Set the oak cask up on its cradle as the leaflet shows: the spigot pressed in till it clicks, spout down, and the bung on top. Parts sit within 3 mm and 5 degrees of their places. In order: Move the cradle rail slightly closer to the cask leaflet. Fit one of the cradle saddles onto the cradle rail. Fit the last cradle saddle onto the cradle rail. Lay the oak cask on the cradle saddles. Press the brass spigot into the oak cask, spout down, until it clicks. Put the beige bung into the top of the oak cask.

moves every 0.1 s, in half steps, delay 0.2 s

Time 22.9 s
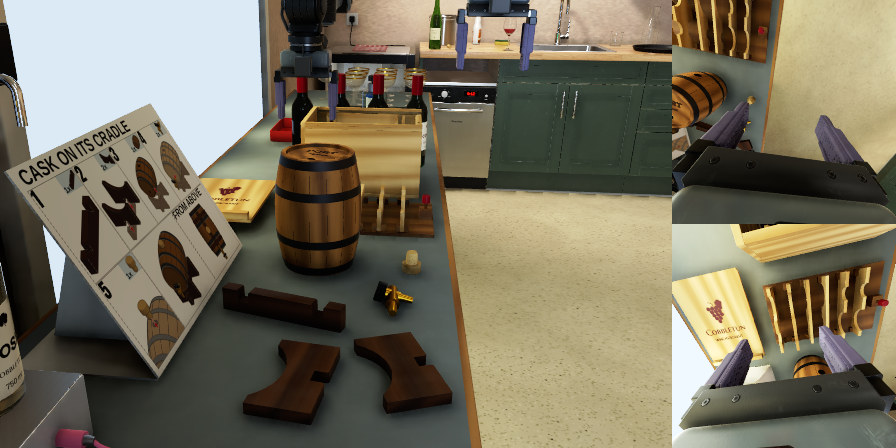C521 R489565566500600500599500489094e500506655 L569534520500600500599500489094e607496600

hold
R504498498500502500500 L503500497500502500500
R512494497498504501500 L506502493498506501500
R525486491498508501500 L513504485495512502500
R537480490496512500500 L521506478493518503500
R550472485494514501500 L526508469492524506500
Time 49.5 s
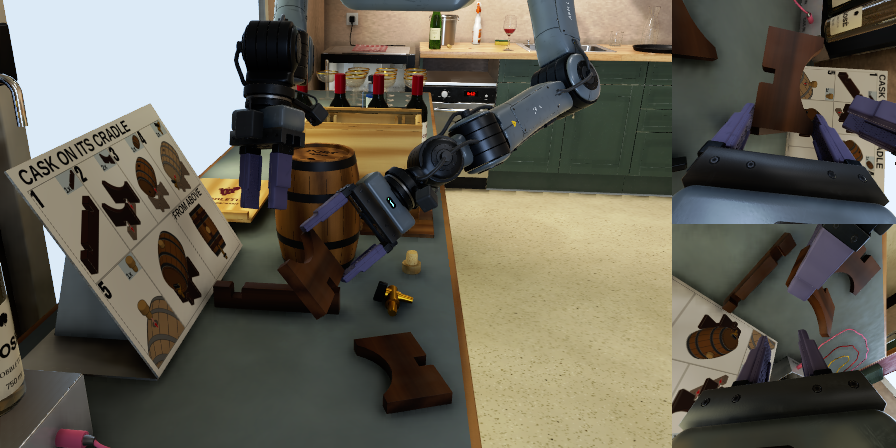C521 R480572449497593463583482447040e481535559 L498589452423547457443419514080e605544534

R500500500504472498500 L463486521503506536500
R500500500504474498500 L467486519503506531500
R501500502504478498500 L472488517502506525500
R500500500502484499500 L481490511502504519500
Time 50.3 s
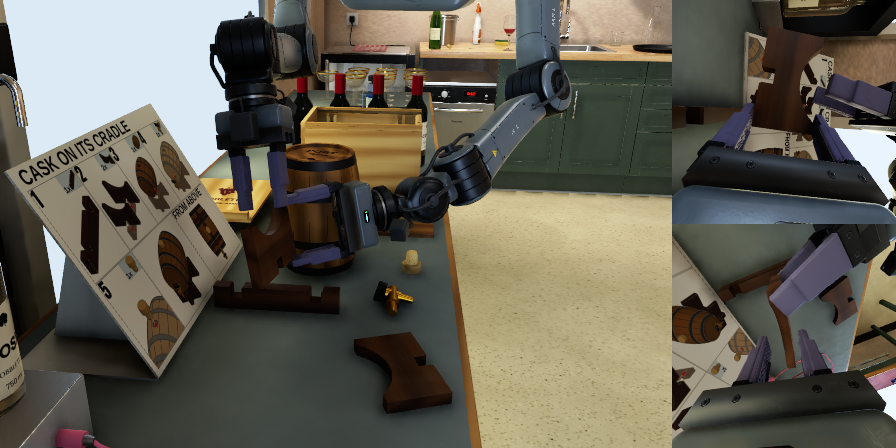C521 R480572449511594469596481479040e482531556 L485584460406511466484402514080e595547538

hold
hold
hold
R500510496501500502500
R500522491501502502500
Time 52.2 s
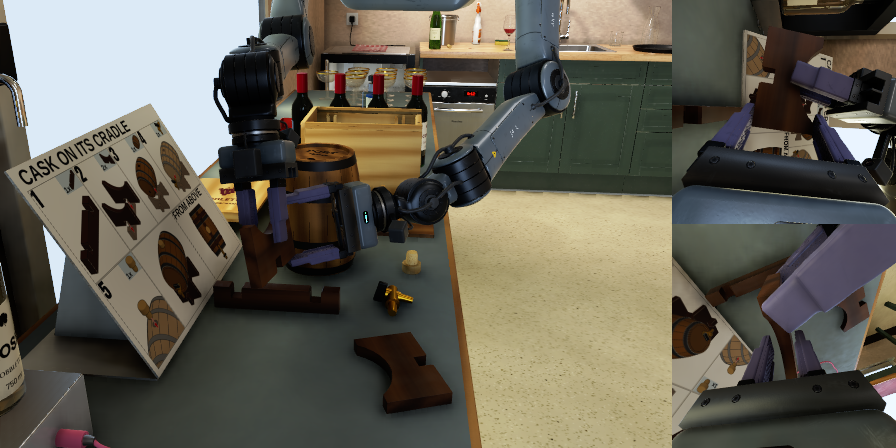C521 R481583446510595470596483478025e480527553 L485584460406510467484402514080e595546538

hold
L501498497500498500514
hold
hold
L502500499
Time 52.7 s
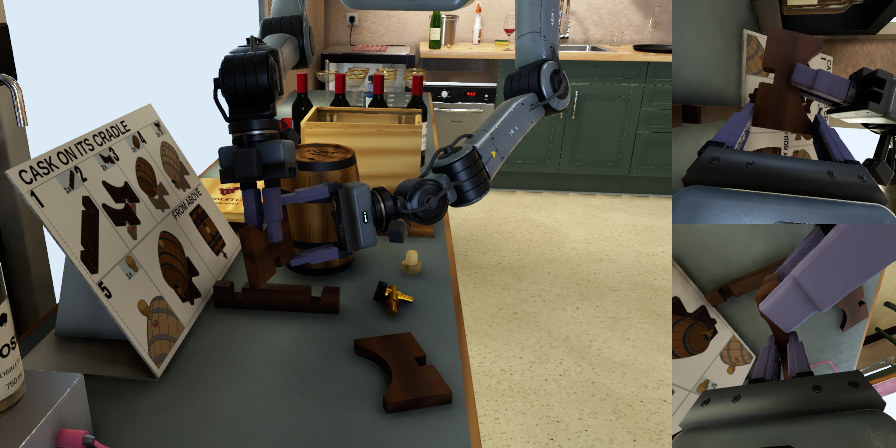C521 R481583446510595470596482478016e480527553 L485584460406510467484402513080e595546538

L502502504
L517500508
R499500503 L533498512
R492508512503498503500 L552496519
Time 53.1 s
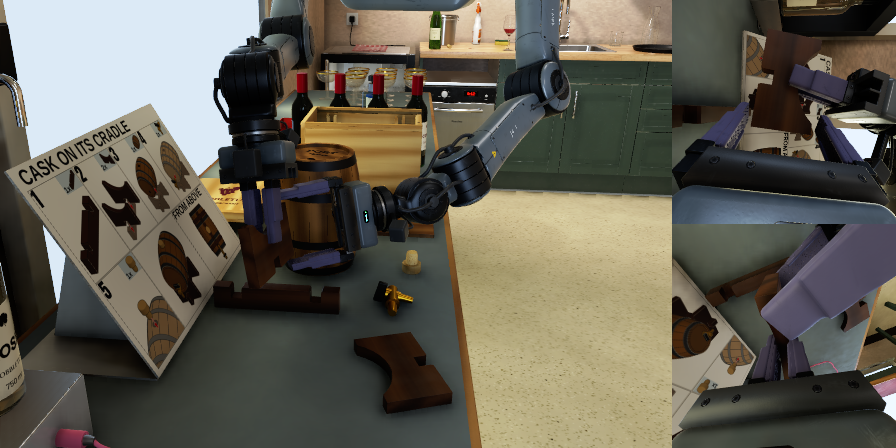C521 R481583446510595470596483478016e480527553 L486584460406510466485402514094e595547538

R478518525508494508500 L560494522
R458532543510488513500 L550494520
R442542558513484519500 L532496512
R445538555514486516500 L514498507
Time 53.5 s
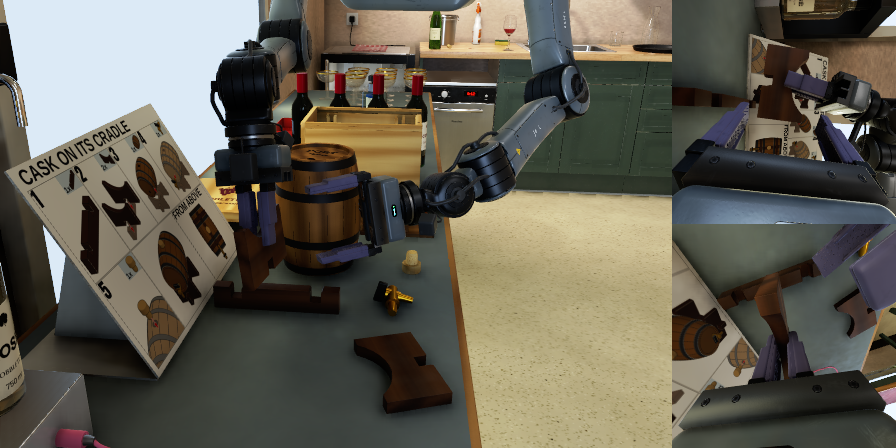C521 R477586450507596474597488481016e479529554 L497583464407511466484402513094e606549543

R461526537509492511500
R480510515505496507500 L501498497
R495502504
hold
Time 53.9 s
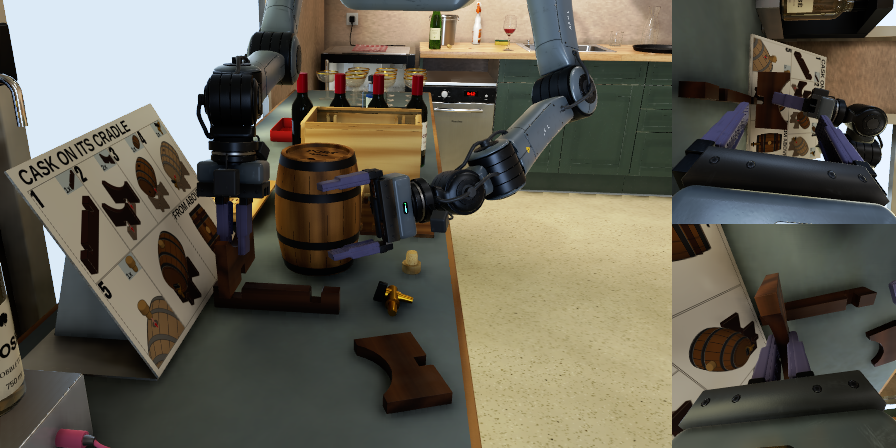C521 R467593460498598482599499489016e474535560 L500582465406510466484402513094e610550545

hold
R500502500
R500504500
R501508497498500501500
R501514497
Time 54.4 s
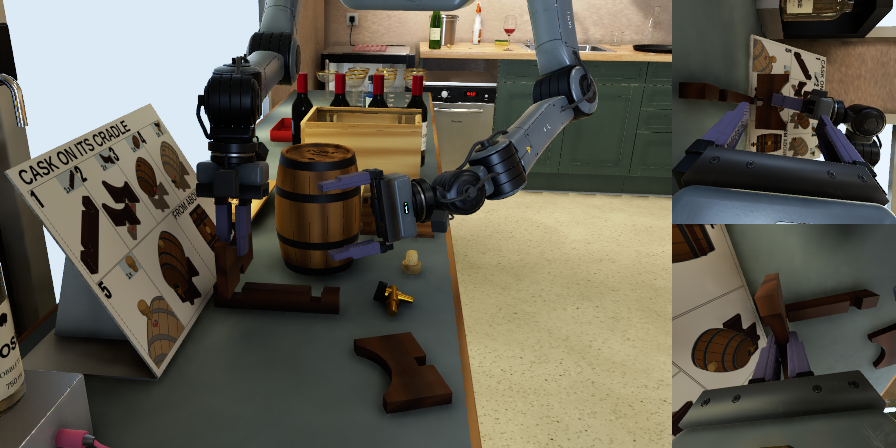C521 R467593460498598482599500489016e473535560 L500582465406510466484402514094e610550545

R500524500
R498532501
R500536500
R500536500
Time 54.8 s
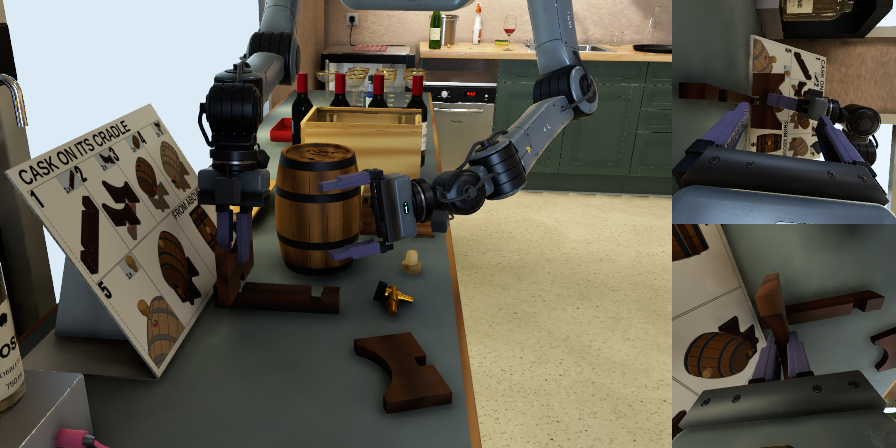C521 R467597460498598481599500489016e473535560 L500582465406510466484402514094e610550545

R502528499
R500516500
R500506500
hold
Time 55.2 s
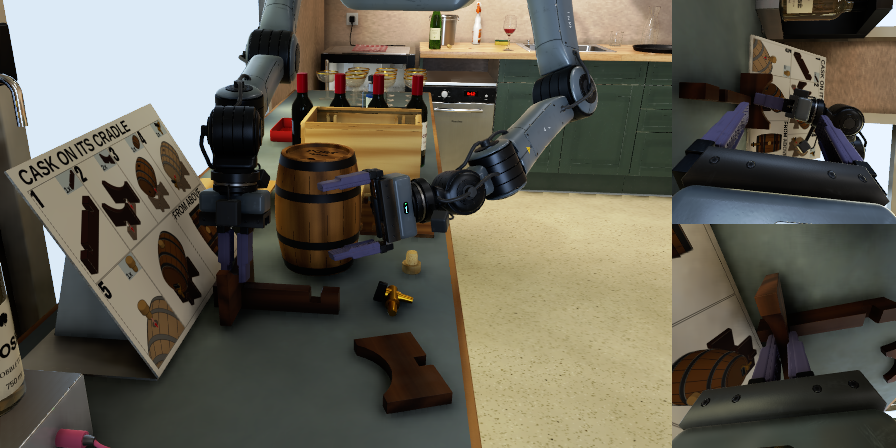C521 R467604460498598481599500489016e473534559 L500582465406510466484402514094e610550545

hold
R500502500501500502524
hold
hold
hold
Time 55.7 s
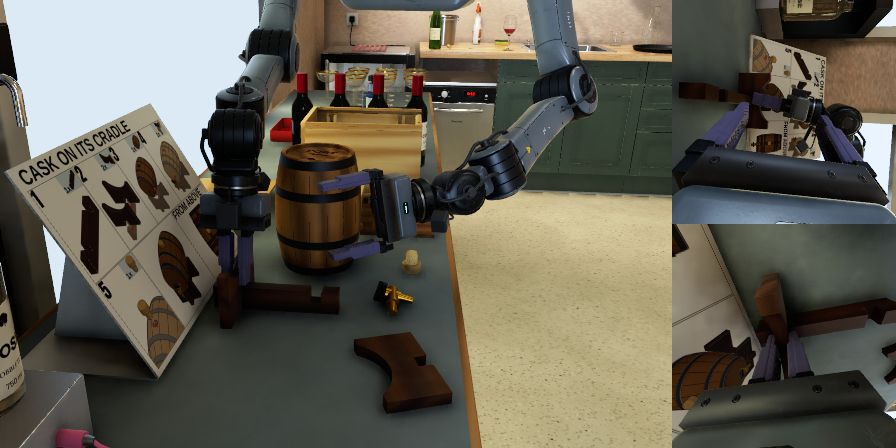C521 R467605460497598482599501489016e473533558 L500582465406510466484402514094e610550545

R498502501500500500500
hold
R500500500
hold
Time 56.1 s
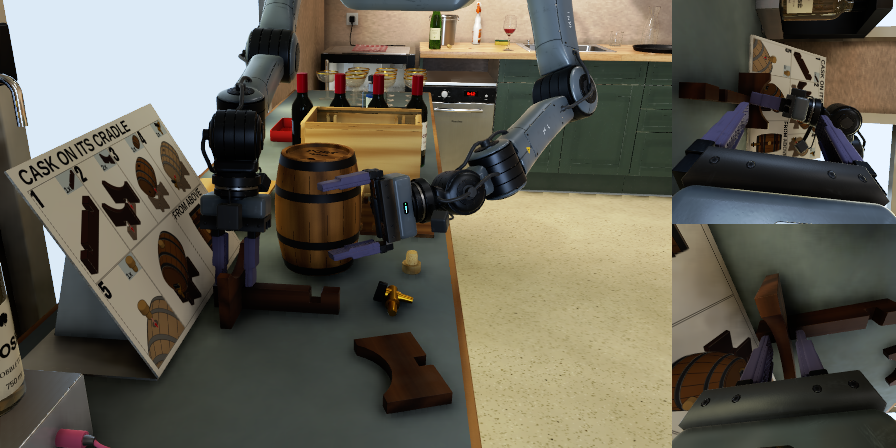C521 R467605460497598482599501489040e473533558 L500582465406510466484402514094e610550545

R500496500
R501490502
R500482504
R501472506
R501462506
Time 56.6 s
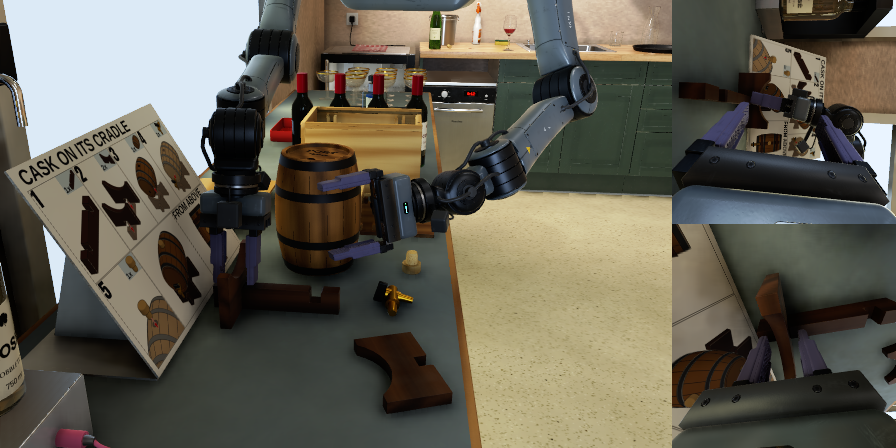C521 R467604460497598481599501489040e473534559 L500582465406510466484402514094e610550545

R502456505497498499500 L499500498499500498500
R502456499494494501500 L501500497499496492500
R500464496490490502500 L503502497499492487500
R501468487484486503500 L504504494499490483500
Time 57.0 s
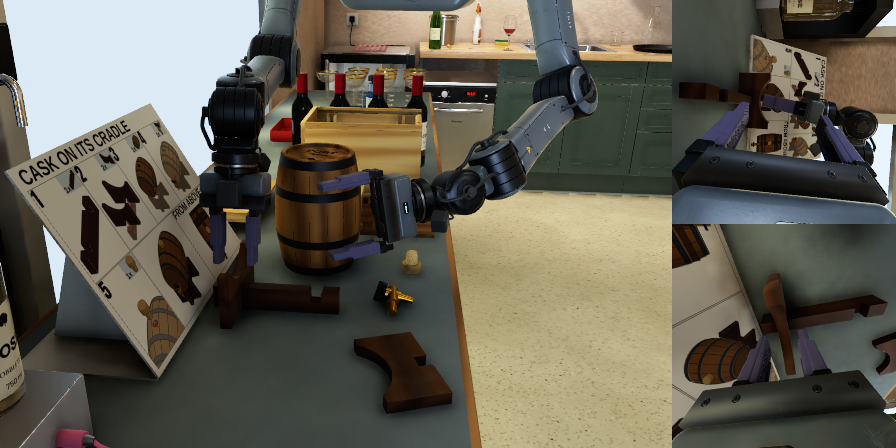C521 R467596461497598480599501490040e473537562 L500582465406511466484402514094e610550545

R502476479480482504500 L504506494498486477500
R501480478480480504500 L506504493500484474500
R500482480481482502500 L506504493500486476500
R500486485483486501500 L504502494499490483500
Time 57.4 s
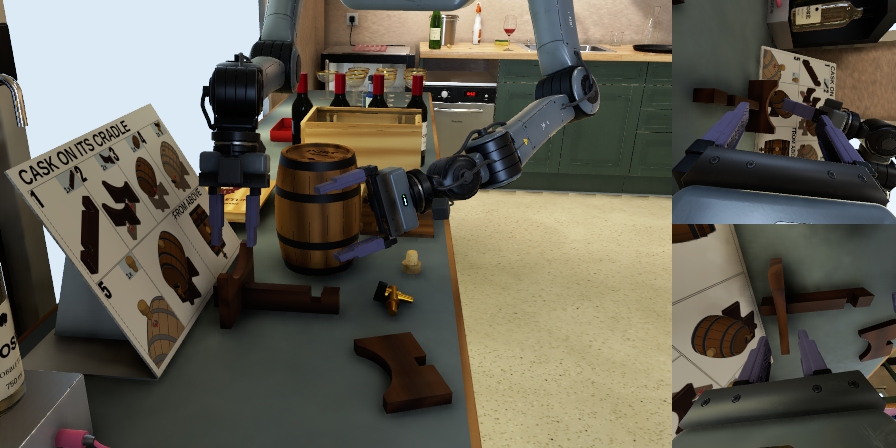C521 R467589458498595469600502500040e473540565 L501583464412523459470406513094e612551547

R501490487488490503500 L501502497500492489500
R501496493495494502500 L500502500499496494500
hold
L501500497499500498500
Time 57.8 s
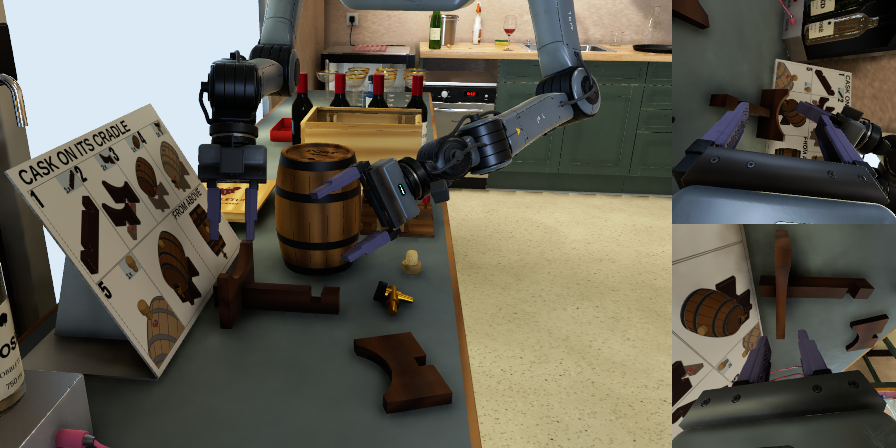C521 R468586455500591458599505511040e472542568 L502584462420535451456411510094e612551548

R500500500
hold
Le496506506
R500498500 L500498500
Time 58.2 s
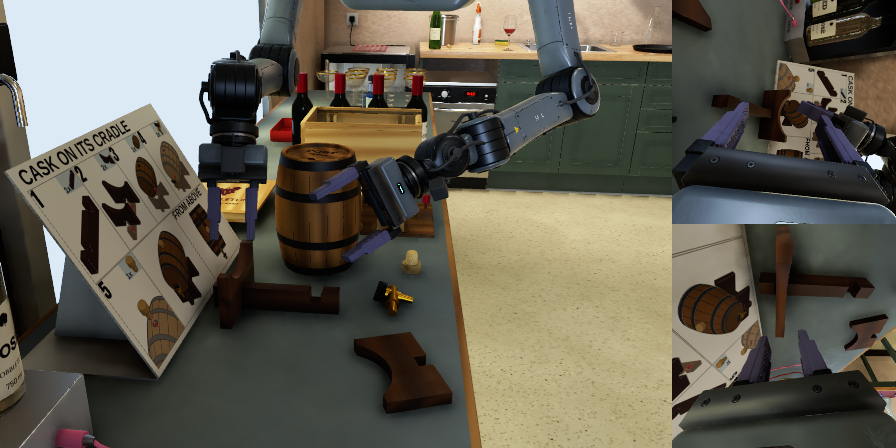C521 R468586454500590457599506512040e472542568 L502584462420536451454412510094e612551548

Re500516500 Le503516501
Re501524497 Le507524497
Re503530497 Le507528497
Re505530496 Le507530495
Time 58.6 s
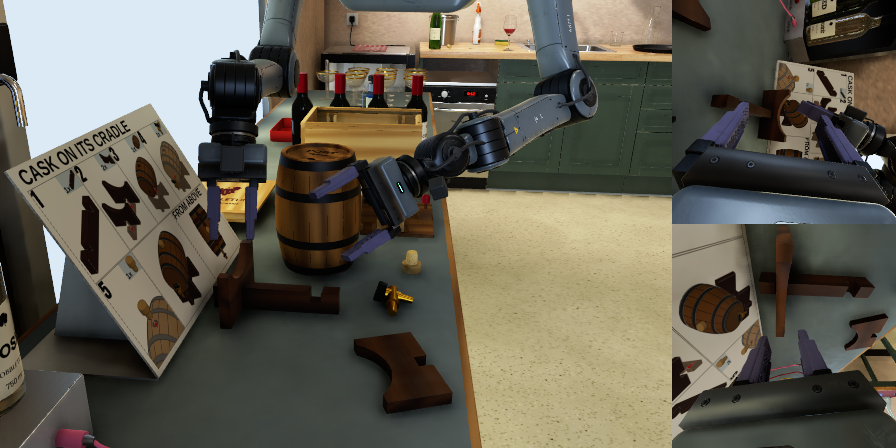C521 R467585454500590457599505512040e472543568 L502584462420535451454412510094e612553549

Re505534496 Le507534495
Re506534493 Le507534495
Re506532493 Le506532493
Re506530493 Le504530494
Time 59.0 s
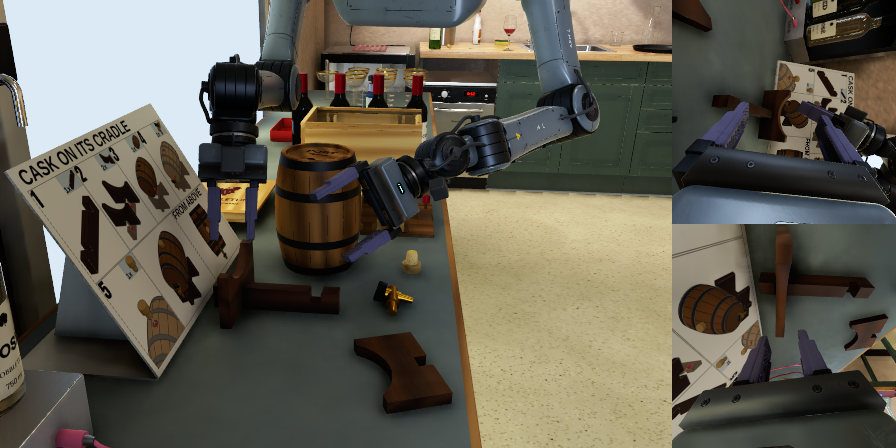C521 R468586454500590457599505512040e473550567 L502584462421536451454412510094e614560548

Re504526494 Le504528494
R500502500e502522495 L500500500e502522495
Re503516497 Le501516497
hold
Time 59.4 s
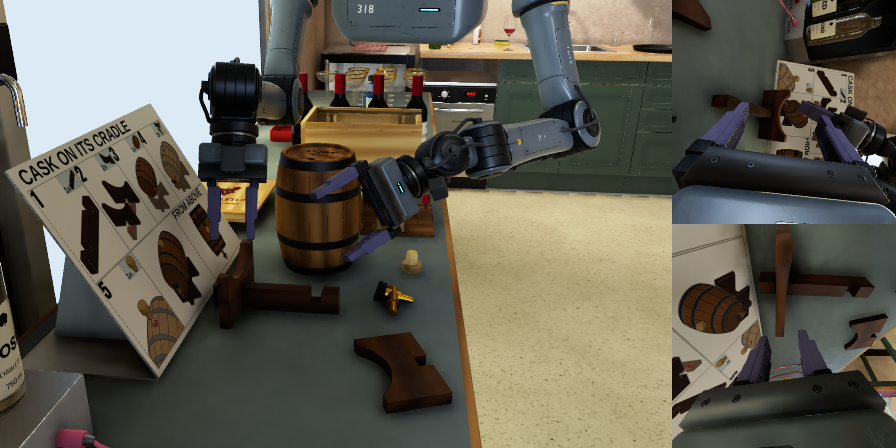C521 R468585454500590457599505512040e474557565 L502584462420536451454412510094e615567546

hold
L500502500
hold
hold
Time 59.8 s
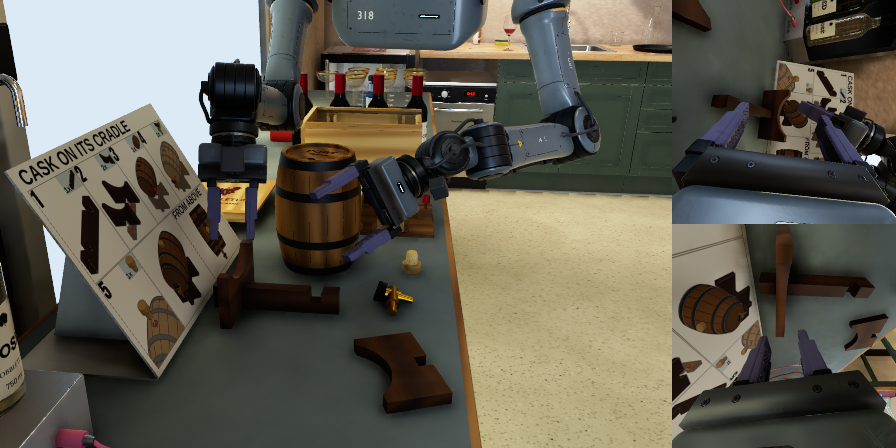C521 R468585454500590457599505512040e475559565 L502583462420535451454412510094e615569546

hold
R500498500498496501500 L501504497501498497500
R502496499499492503500 L502508495501496493500
R503496497498484505500 L503512492502494484500
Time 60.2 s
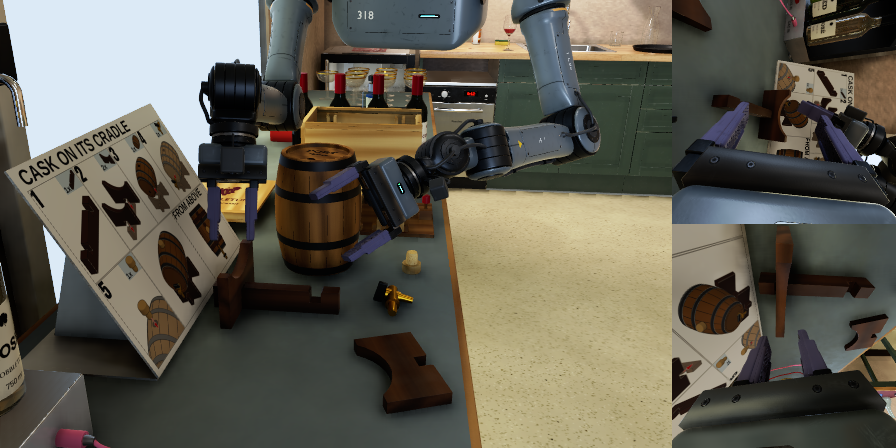C521 R468586454500590457599506512040e475559565 L502584462421536451454412510094e615569546

R504492494497478508500 L506516489501494478500
R505490496496474511500 L510520487504492474500
R505488496497470512500 L511524484504490470500
R505488496497468512500 L512524484503488468500
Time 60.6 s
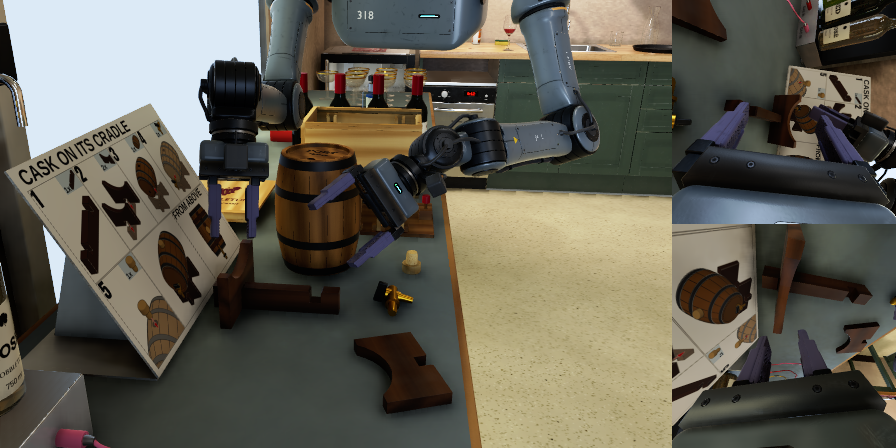C521 R468584454502589455596511525040e475558564 L503587460428546448442419507094e613568544

R506486493497466512500 L512520482503488468500
R507488495497466512500 L513518479504490470500
R505488496496468511500 L516516478504490470500
R505488496496468511500 L518514477503490468500
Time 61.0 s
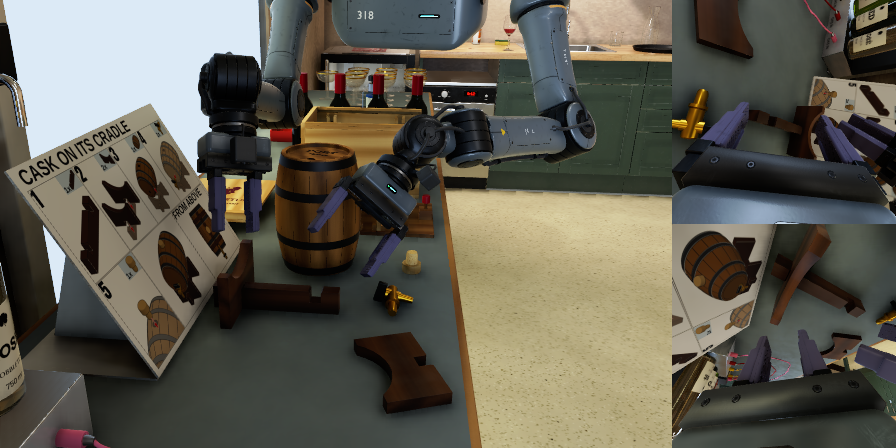C521 R469581453504589454585521548040e474557563 L506592456446563444424435499094e609565538

R507488495497468512500 L517512475505490467500
R507488495495468513500 L517510473506490469500
R504488494495468513500 L518510472504490470500
R505488496497468512500 L522512471504490470500
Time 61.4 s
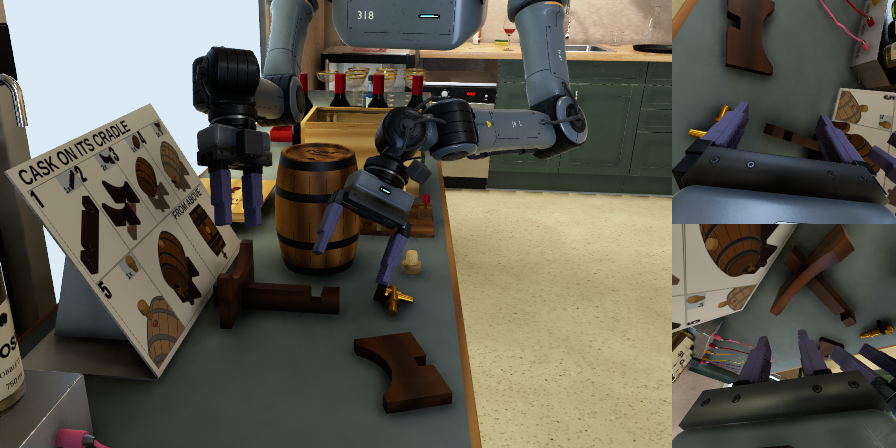C521 R471579452508588453568530567040e474555561 L510595451468576443411455490094e602562532

R505488496497468512500 L521512469506490469500
R507490495497468512500 L520510467506490469500
R505488496497468512500 L521510469507490471500
R505490496498472510500 L520510471506490473500
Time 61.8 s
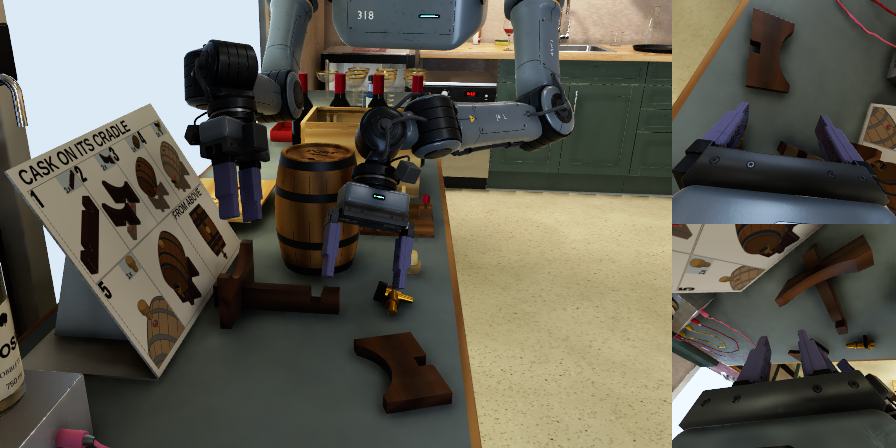C521 R472576451511587452546538580040e474553559 L514598444491583445404478482094e593556526

R505492498498476510500 L517508475503492477500
R504494498499482507500 L512504482502496484500
R502496499500490504500 L509502490502498490500
R500498500498496501500 L505502496502498495500
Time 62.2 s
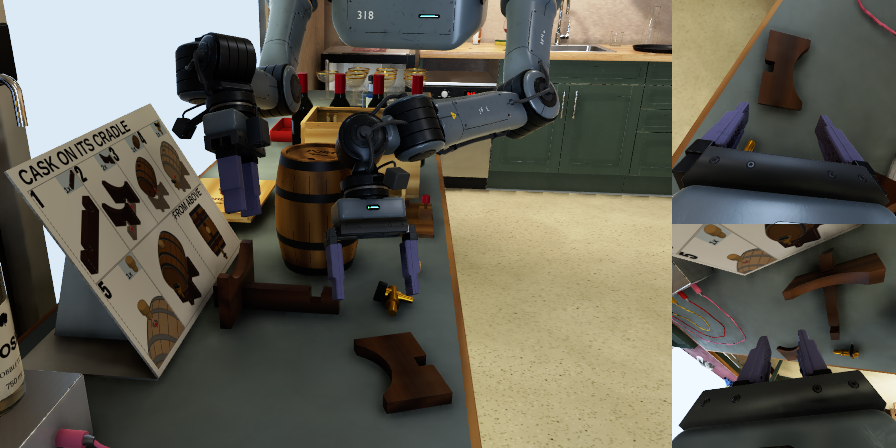C521 R473574450514587453526543587040e473550556 L518600438510585448403497475094e584549520

hold
R498500501500500500500 L500500500
hold
hold
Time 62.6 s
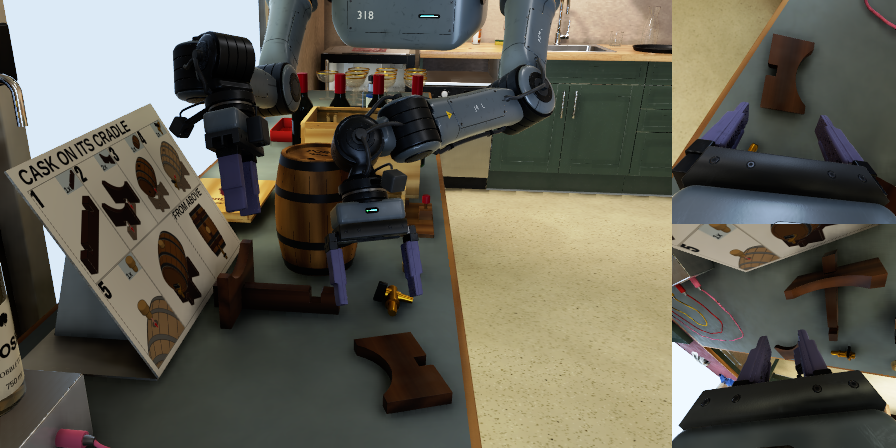C521 R473573450515587453523544587040e473549555 L519600437514585449403500474094e582547519

L502508495
L504518489
L504526485
L505534481
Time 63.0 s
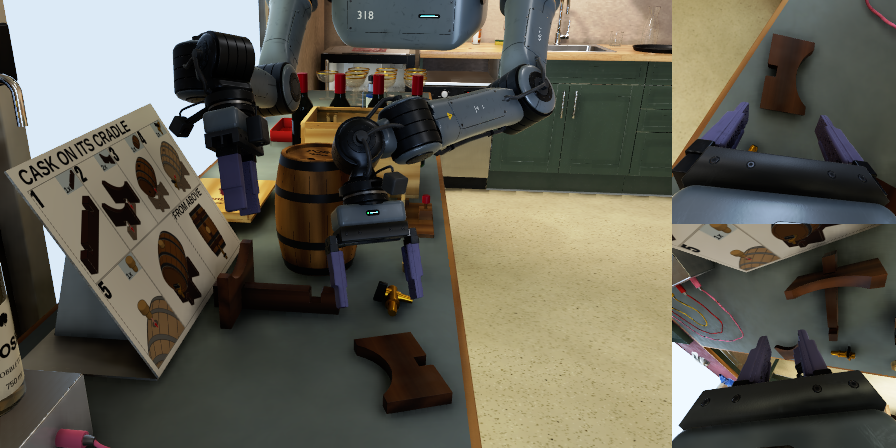C521 R473573450515587453522544587040e473549555 L520601436514585449403500474094e582547519

L506540478
L506538478
L505528481
L505520487498500501476
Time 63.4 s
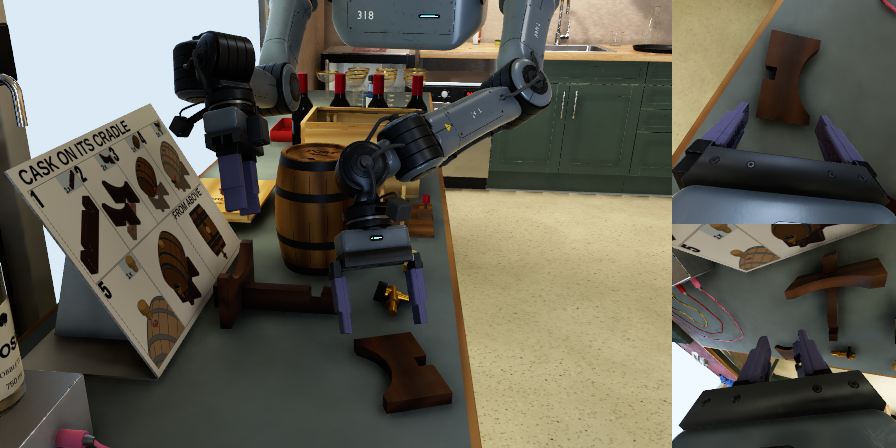C521 R473573450515587453523544587040e473549555 L521609432514585449403500474094e579544517

L501510493
L501506497
hold
hold
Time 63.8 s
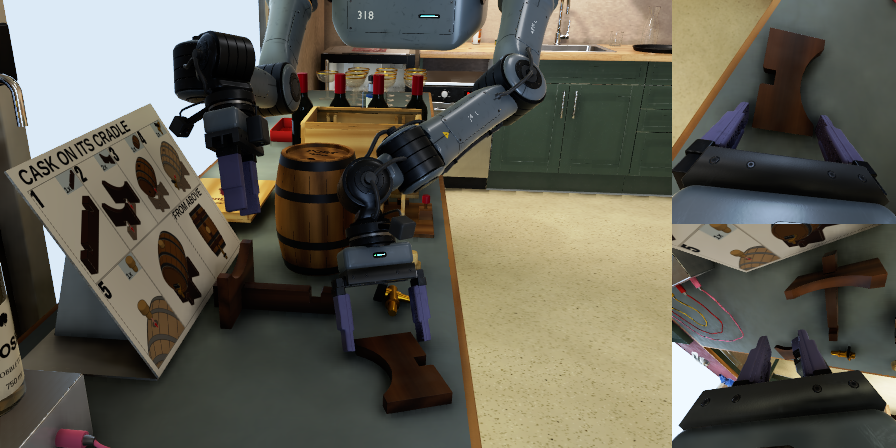C521 R473573450515587453523544587040e473549555 L522613429514585448403500474087e577542517

hold
hold
L501490502
L501476502
R502500499500498500500 L498462501499500503500
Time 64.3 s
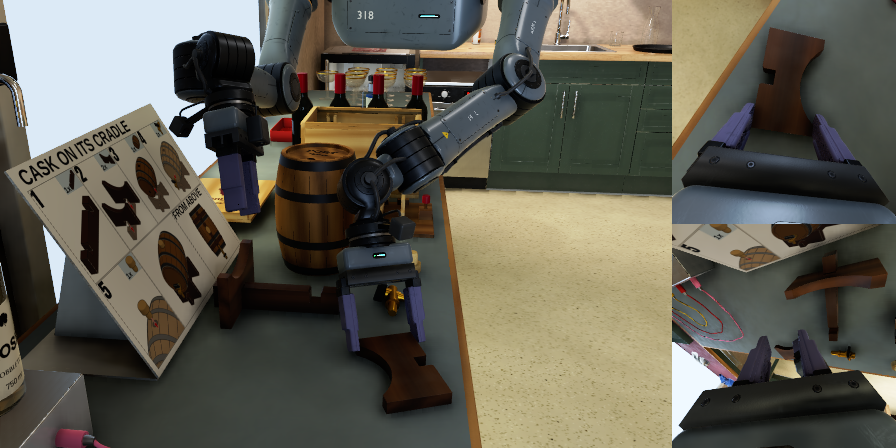C521 R473573450515587453522544587040e473549555 L522613429514585448403500474080e576542517

R504500498501494502500 L495454502498502505500
R504500498501486502500 L492456508496504511500
R505500498500478504500 L489466514493508518500
R507500497501470506500 L485480522490510526500e559542520
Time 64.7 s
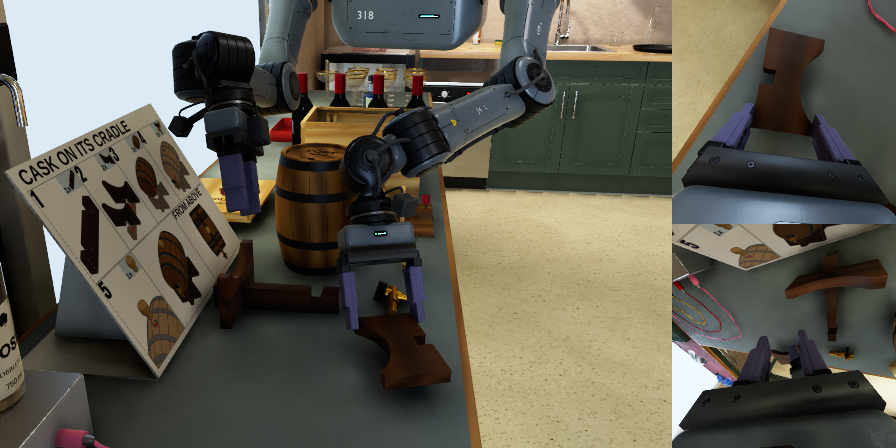C521 R474573450516587454519543588040e473548555 L521604430510584447403496476080e580543516

R509502496501466506500 L483486525487510530500e561542525
R509500496501464506500 L479488527487512530500
R507500497499464507500 L479488527487512530500
R507500497499464507500 L479490527488512532500
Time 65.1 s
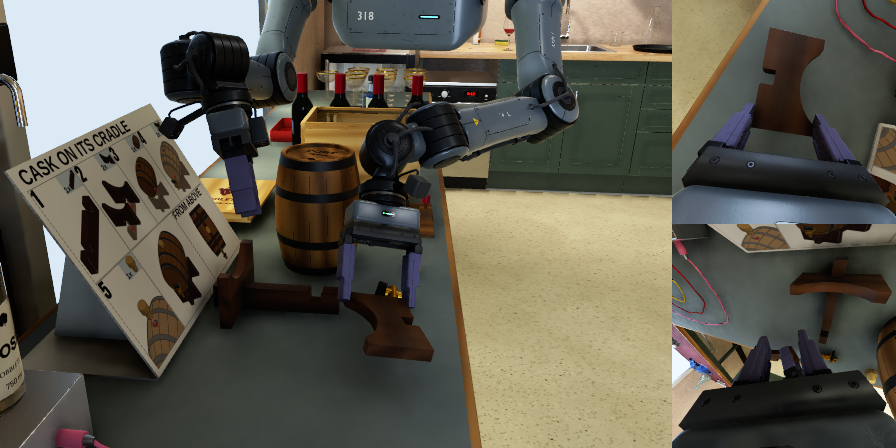C521 R475574449522588458496544590040e471544551 L517599435489580441404475484080e592551520

R510502498501464506500 L480490529488512532500
R512502497499464507500 L482488528489514531500
R514502498496466511500 L481488526494514531500
R521506502494468511500 L483490525501516532500
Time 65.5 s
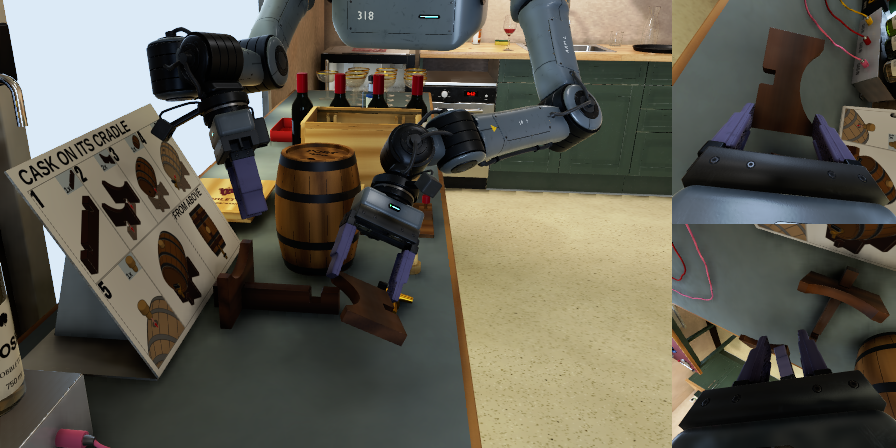C521 R477574448528589465469543585040e467536547 L513597441466569436412452496080e605556525

R523508503493468514500 L483490527507518530500
R526508504491468515500 L484490529508518529500
R528506503489468516500 L482490530509518531500
R528508503491468515500 L484490529509518531500
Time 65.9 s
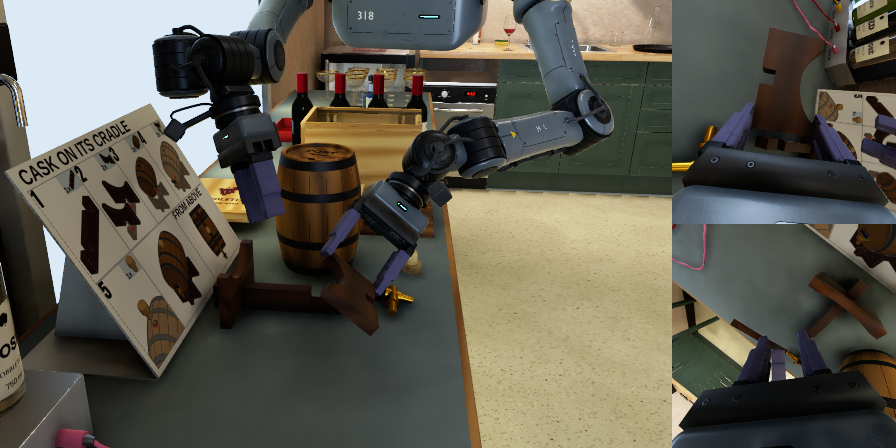C521 R482575448528591468444542571040e466532545 L509594447443559443426433505080e613559530

R528510503490468513500 L486488528511518530500
R528508503489468514500 L485488526511518530500
R526508504491468515500 L484488529509518531500
R526506504490470513500 L486488528508516529500
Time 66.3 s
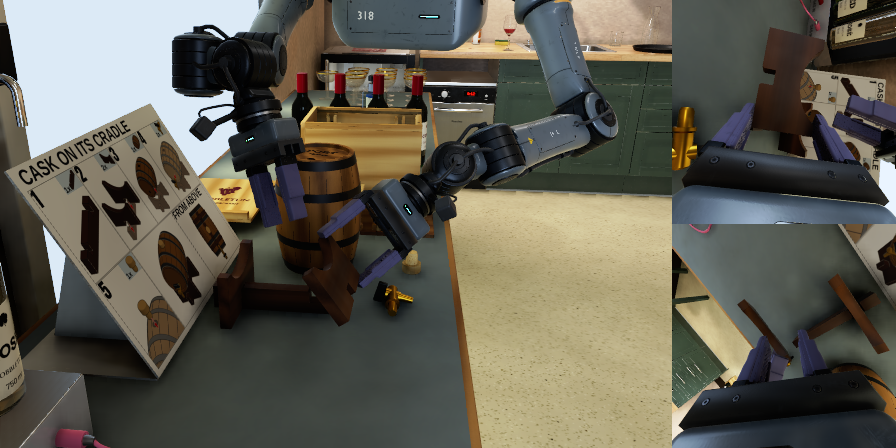C521 R488577449526591467424540551040e468533545 L505592454423547457445417508080e616561533

R523506503492474512500 L489490525509516525500
R516506502495482509500 L492492517505512517500
R511502500496488506500 L495494509503506512500
L496496506
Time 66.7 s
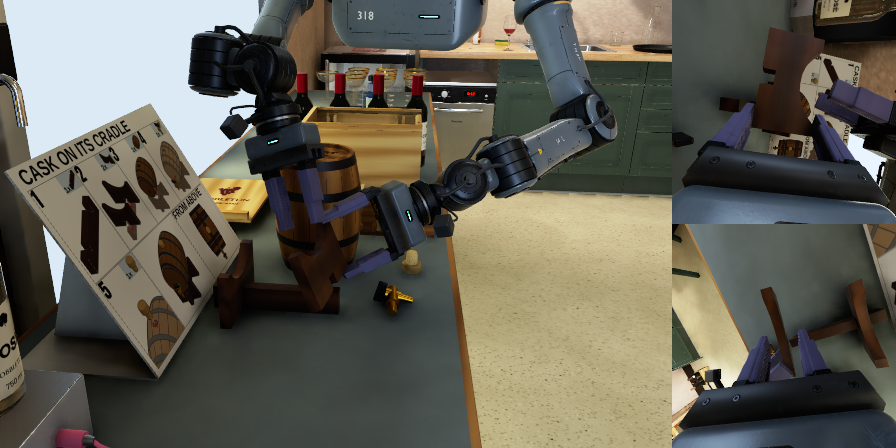C521 R493579450523591467411534531040e468535546 L502590460410532470464407508080e617562535

hold
hold
R500500500
R500502500
R501510497499500498500
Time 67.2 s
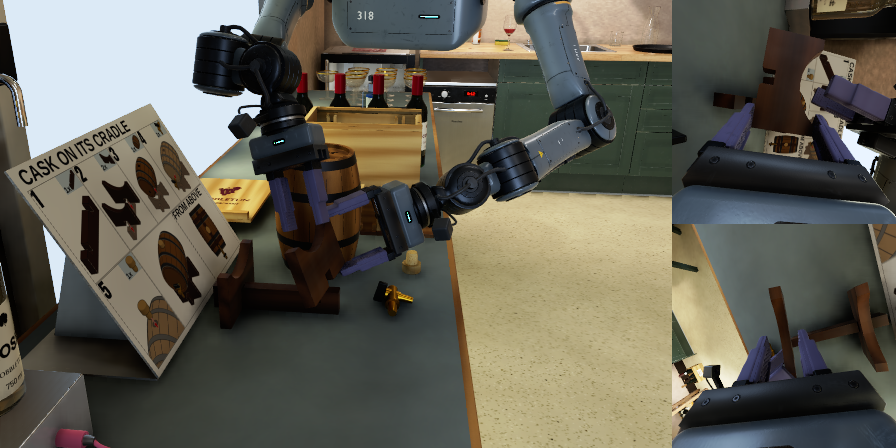C521 R494579450523591467410533527040e469535546 L502589460409529471467406507080e616562535

R504522494
R509534490499498498500
R511540486
R510534487
